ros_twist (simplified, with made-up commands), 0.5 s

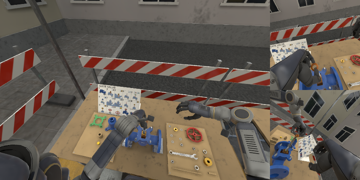R 475 -201 1124, 18 42 -89, 34 82 46, 40, tips 15 19 125, 21 74 126, 4 75 125, -12 75 122, -27 77 109. L 431 -2 1063, 8 -45 -89, -99 -17 0, 13, tips 18 -27 107, 17 -65 109, 6 -44 67, -10 -41 60, -21 -40 55. Base. Camera 113 12 1641, 70 12 -70, 17 -99 0

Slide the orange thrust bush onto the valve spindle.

right_twist: {linear: {x: 0.000, y: 0.000, z: 0.000}, angular: {x: 0.00, y: 0.00, z: 0.00}}
right_gripper: {position: 0.040}
right_thumb: {thumb_x: 0.000, thumb_y: 0.000, thumb_z: 0.000}
right_index: {index_x: 0.000, index_y: 0.000, index_z: 0.000}
right_middle: {middle_x: 0.000, middle_y: 0.000, middle_z: 0.000}
right_ring: {ring_x: 0.000, ring_y: 0.000, ring_z: 0.000}
right_little: {little_x: 0.000, little_y: 0.000, little_z: 0.000}
left_twist: {linear: {x: 0.000, y: -0.003, z: -0.038}, angular: {x: 0.00, y: 0.00, z: 0.00}}
left_gripper: {position: 0.009}
left_thumb: {thumb_x: 0.000, thumb_y: 0.000, thumb_z: 0.000}
left_index: {index_x: 0.000, index_y: 0.000, index_z: 0.000}
left_middle: {middle_x: 0.000, middle_y: 0.000, middle_z: 0.000}
left_ring: {ring_x: 0.000, ring_y: 0.000, ring_z: 0.000}
left_little: {little_x: 0.000, little_y: 0.000, little_z: 0.000}
cmd_vel: {linear: {x: 0.000, y: 0.000}, angular: {z: 0.000}}
